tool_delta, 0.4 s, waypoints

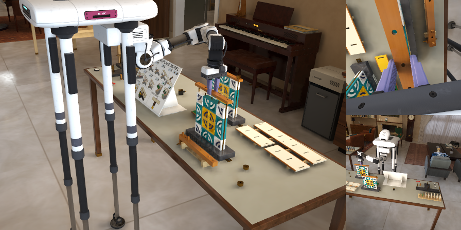R 192 600 1538, 0 100 2, -87 1 -50, 25. Base. Camera 883, 1 43 90, 100 -2 0

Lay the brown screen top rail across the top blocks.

R500501507500500500475 B500500500
